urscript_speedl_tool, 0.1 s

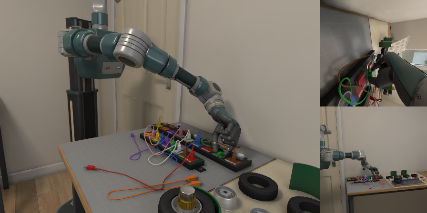R 197 261 580, -40 75 -53, 79 0 -61, 7, tips 15 31 125, 15 62 126, 7 43 74, -10 41 66, -21 39 60. Base. Camera 293, 1 21 98, 100 -3 0

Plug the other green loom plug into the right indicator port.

speedl(in_tool([0.000, 0.000, 0.000, 0.00, 0.00, 0.00]), a=5)
rq_move(243)
set_thumb([-0.001, 0.030, 0.000])
set_index([0.006, -0.035, 0.000])
set_middle([0.000, 0.000, 0.000])
set_ring([0.000, 0.000, 0.000])
set_little([0.000, 0.000, 0.000])
set_base([0.000, 0.000, 0.00])
